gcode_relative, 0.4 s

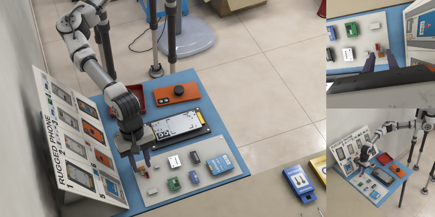R 869 -222 36, 36 2 -93, 8 -100 0, 32. Camera 1444 -333 1126, -56 18 -81, 34 94 -2

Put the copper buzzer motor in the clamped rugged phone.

G91 G1 X-0.9 Y0.8 Z-11.6 A0.4 B0.3 C0.0 S32.0
